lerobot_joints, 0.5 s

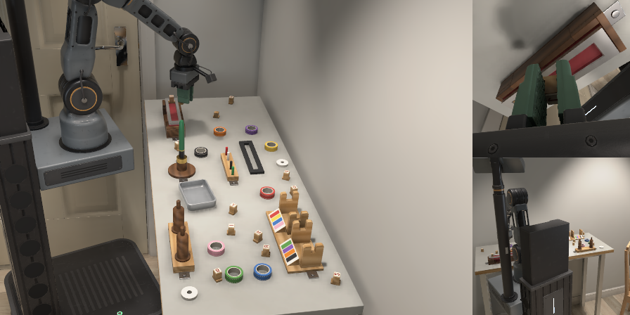R joints 5 2 129 -1 50 46, 384 -28 959, 0 -1 -100, -77 -63 1, 14. Torso joints 462. Base. Camera -271 -1518 1729, 43 74 -52, 88 -47 5
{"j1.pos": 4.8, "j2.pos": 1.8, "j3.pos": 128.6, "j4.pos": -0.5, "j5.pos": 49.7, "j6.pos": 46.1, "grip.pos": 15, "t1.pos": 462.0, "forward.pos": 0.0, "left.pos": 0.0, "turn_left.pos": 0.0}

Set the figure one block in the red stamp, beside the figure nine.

{"j1.pos": -3.0, "j2.pos": 0.5, "j3.pos": 130.2, "j4.pos": -0.6, "j5.pos": 49.3, "j6.pos": 88.5, "grip.pos": 0, "t1.pos": 462.0, "forward.pos": 0.0, "left.pos": 0.0, "turn_left.pos": 0.0}
